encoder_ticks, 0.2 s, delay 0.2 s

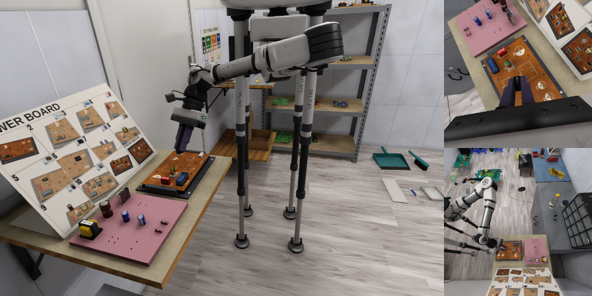R joints -21 109 95 135 115 72 -93, 584 -305 74, 49 -27 -83, -49 -87 0, 13. Torso joints 634. Base. Camera 1258 -48 437, -87 -16 -47, -15 99 -6
1807,3285,3126,3585,3359,2870,985,13,634,0,0,2048

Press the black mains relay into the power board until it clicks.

1905,3275,3159,3616,3354,3018,729,7,634,0,0,2048
